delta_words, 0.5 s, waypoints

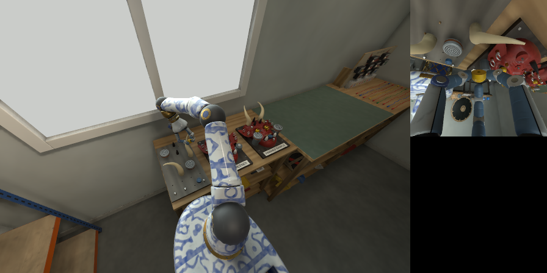R -87 598 541, 51 83 -25, 78 -31 54, 26, tips 0 -21 147, 19 12 147, -16 10 145. Base. Camera 1613, 0 72 69, 100 0 0

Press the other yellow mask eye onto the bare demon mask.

R left 47 down 34 near 10 tipnear 5 ccw 3 tipright 4 close 15t500504498i497494498m499500500 B500500500
